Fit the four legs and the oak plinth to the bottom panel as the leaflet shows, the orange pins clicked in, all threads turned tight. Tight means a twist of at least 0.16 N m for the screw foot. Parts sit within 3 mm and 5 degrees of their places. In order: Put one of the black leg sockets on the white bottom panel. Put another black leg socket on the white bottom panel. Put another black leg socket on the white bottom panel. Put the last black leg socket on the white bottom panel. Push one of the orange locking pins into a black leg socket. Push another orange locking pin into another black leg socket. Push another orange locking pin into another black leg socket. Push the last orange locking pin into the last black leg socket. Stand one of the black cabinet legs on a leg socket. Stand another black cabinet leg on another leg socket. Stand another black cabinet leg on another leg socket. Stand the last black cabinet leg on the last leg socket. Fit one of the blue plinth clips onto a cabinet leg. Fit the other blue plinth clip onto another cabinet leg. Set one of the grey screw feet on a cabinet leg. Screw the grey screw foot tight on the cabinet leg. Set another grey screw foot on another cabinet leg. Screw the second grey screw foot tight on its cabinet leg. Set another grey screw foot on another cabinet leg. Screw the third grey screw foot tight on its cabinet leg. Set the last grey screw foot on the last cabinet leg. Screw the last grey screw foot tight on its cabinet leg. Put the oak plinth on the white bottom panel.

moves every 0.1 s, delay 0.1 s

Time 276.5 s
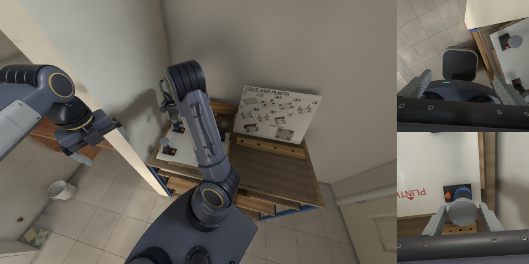C552 R462650390500600500401500517057e489549329 L426593303500600500569500573110e426533224 E454552

R500499499500441500500
R500499499500442500500
R500499499501441500500
R500499499501442500500
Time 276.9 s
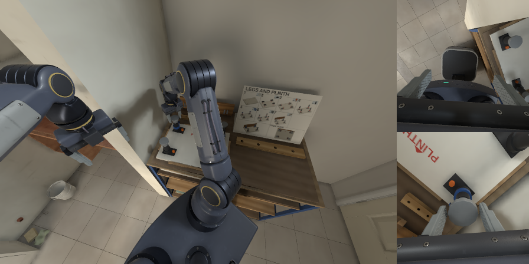C552 R461650390500600500426500433057e496549333 L426593303500600500569500573110e426533224 E454552

R501499499500443500500
R500499499500441500500
R500499499500442500500e508502505
R500499498501442500500
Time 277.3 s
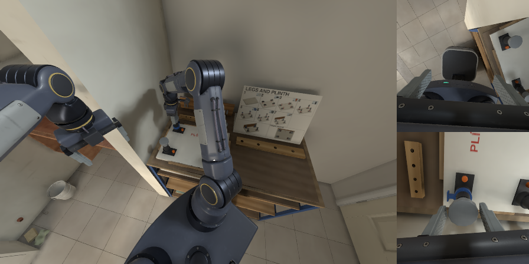C552 R461650390500600500504500400057e502550336 L426593303500600500569500573110e426533224 E454552

R500499498501440500500
R501499499500441500500
R501499499500442500500
R500499499500441500500
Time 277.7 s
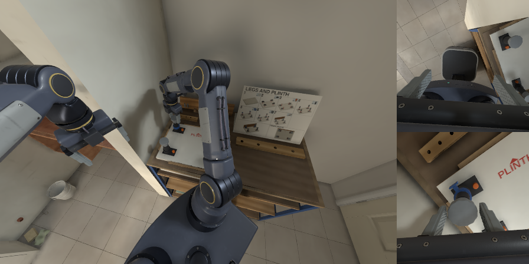C552 R462650390500600500586500449057e507552339 L426593303500600500569500573110e426533224 E454552

R500499499501440500500
R500499499501444500486
R500499498500466500500
R500499498500488500500
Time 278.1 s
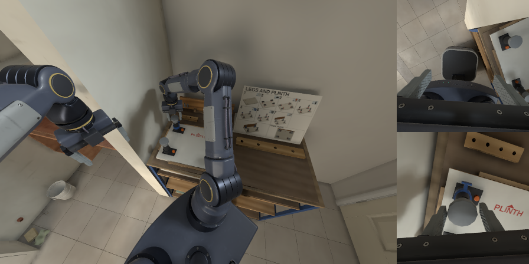C552 R461650390500600500598500518057e511553341 L426593303500600500569500573110e426533224 E454552

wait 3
R500499499500500500493
R500499499500500500504
hold
hold
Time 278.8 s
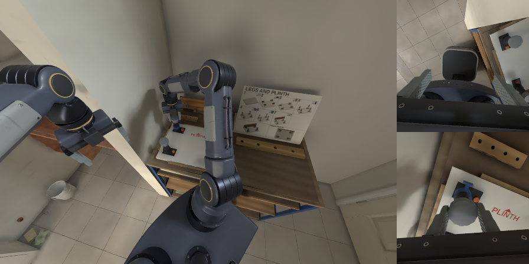C552 R461650390500600500597500523048e511554342 L426593303500600500569500573110e426533224 E454552

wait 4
R500499499500525500500
R500500499500550500500
R500500498500558500500
R500500498500559500500
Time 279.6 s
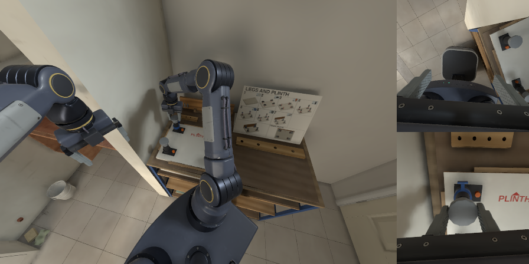C552 R461650390500600500597500476048e509553341 L426593303500600500569500573110e426533224 E454552

R500500499500559500500
R500500499500559500500
R500500499500560500500
R500500499500559500500
